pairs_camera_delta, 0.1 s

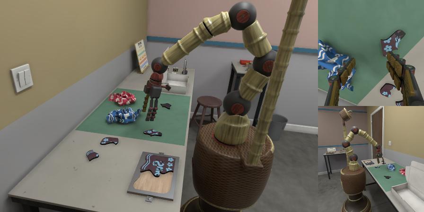R -64 41 1193, -24 86 45, 38 51 -77, 79. Base. Camera 653, 5 -90 -43

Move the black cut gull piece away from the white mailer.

position x=+23 y=-28 z=+59 rotation rx=-1.9 ry=+15.6 rz=+7.8
